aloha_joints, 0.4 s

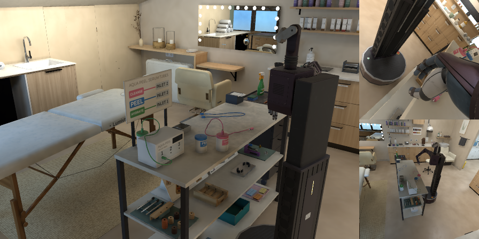R joints 92 72 -129 94 -51 65 61, 332 -322 952, 0 0 -100, -48 88 0, 26, tips 12 20 104, 20 58 105, 5 59 105, -9 34 55, -18 33 50. Torso joints 790. Base. Camera -898 1429 1713, 74 -57 -35, -61 -79 0
[1.610, 1.261, -2.252, 1.632, -0.887, 1.142, 1.066, 0.32, 0.012, 0.020, 0.104, 0.020, 0.058, 0.105, 0.005, 0.059, 0.105, -0.009, 0.034, 0.055, -0.018, 0.033, 0.050, 0.790, 0.000, 0.000, 0.000]

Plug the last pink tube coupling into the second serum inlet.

[1.607, 1.260, -2.251, 1.627, -0.884, 1.144, 1.060, 0.32, 0.011, 0.020, 0.104, 0.020, 0.058, 0.105, 0.005, 0.059, 0.105, -0.009, 0.035, 0.055, -0.018, 0.033, 0.050, 0.790, -0.011, -0.022, 0.087]
